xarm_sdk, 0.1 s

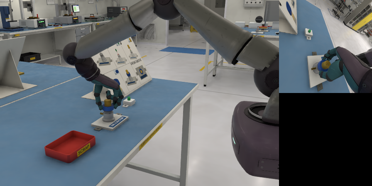R 584 -186 69, 0 0 -100, -77 -64 0, 37, tips 15 19 124, 24 71 126, 6 71 125, -10 40 60, -21 39 54. Base. Camera 232 711 444, 24 -92 -32, -97 -25 -1
arm.set_servo_cartesian([584.5, -185.7, 69.1, 179.9, 0.1, -50.1])
arm.set_gripper_position(328)
arm.move_thumb(15.5, 18.5, 124.3)
arm.move_index(24.1, 70.5, 125.7)
arm.move_middle(5.8, 70.5, 125.4)
arm.move_ring(-9.5, 39.9, 59.5)
arm.move_little(-20.6, 39.2, 54.0)
base.move(0.0, 0.0, 0.0)

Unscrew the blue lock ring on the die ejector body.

arm.set_servo_cartesian([584.8, -184.7, 70.4, 179.9, 0.2, -14.6])
arm.set_gripper_position(195)
arm.move_thumb(16.4, 38.3, 120.4)
arm.move_index(22.9, 58.7, 122.7)
arm.move_middle(6.4, 60.6, 121.6)
arm.move_ring(-9.6, 40.1, 58.0)
arm.move_little(-20.6, 40.2, 52.0)
base.move(0.1, 0.0, 0.0)
